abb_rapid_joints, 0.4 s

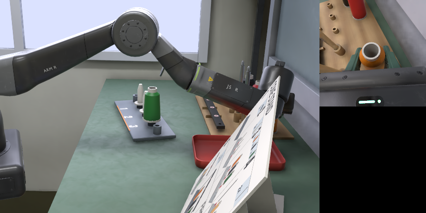R joints 23 78 32 -124 -67 -99, 872 -117 60, 47 63 -62, 81 -59 0, 45. Torso joints 484. Base. Camera 170 -1023 460, 34 88 -33, 94 -35 3
MoveAbsJ [22.8,78.3,32.0,-123.9,-67.2,-98.6], vmax, fine, tool0;
g_MoveTo 45.5;
Set_torso [484.3];
Set_base [0.0,0.0,0.0];

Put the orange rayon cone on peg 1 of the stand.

MoveAbsJ [22.7,78.1,32.5,-123.8,-67.0,-98.7], vmax, fine, tool0;
g_MoveTo 35.9;
